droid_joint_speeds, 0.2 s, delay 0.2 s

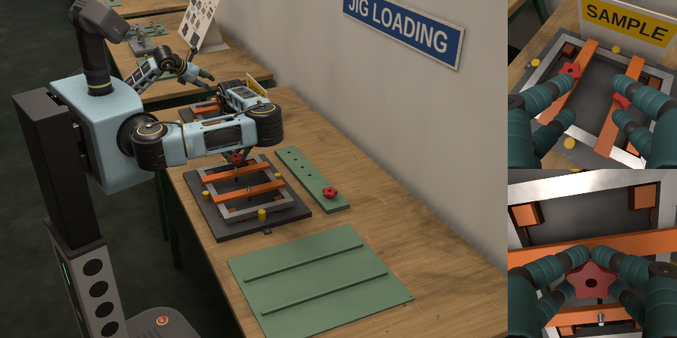R joints 93 27 -97 105 -89 84 -79, 422 -46 110, 0 0 -100, 92 -39 0, 0, tips 19 -10 127, 19 7 126, -19 21 131, -19 -22 131. L joints 20 42 -6 124 -154 88 -57, 555 330 206, 75 13 -65, 17 -99 0, 31, tips 19 24 131, 19 -24 131, -19 -24 131, -19 27 131. Torso joints 723. Base. Camera -355 -1258 966, 48 69 -54, 80 -59 -4

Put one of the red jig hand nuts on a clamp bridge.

[0.00, 0.00, 0.00, 0.00, 0.00, 0.00, 0.00, 0.98, 0.000, 0.000, 0.000, 0.000, -0.008, -0.003, 0.000, 0.000, 0.000, 0.000, 0.000, 0.000, 0.00, 0.00, 0.00, 0.00, 0.00, 0.00, 0.00, 0.72, 0.000, 0.000, 0.000, 0.000, 0.000, 0.000, 0.000, 0.000, 0.000, 0.000, 0.000, 0.000, 0.000, 0.000, 0.000, 0.00]
